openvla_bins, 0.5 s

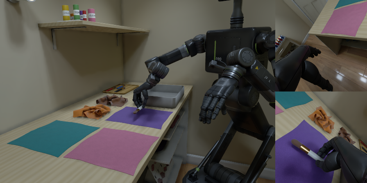R 17 78 1103, 2 97 24, -95 -5 31, 12, tips 15 32 125, 21 59 126, 4 59 125, -13 55 122, -28 56 109. L 272 85 721, 2 97 24, 85 -15 51, 96, tips 15 12 123, 21 -106 124, 4 -106 125, -13 -107 122, -28 -104 102. Base. Camera 1191, -2 -97 -24

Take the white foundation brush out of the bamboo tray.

128 136 130 128 128 128 0 128 128 128 128 128 128 128 128 128 128 128 128 128 128 128 128 128 128 128 128 128 255 128 128 128 128 128 128 128 128 128 128 128 128 128 128 128 128 128 128
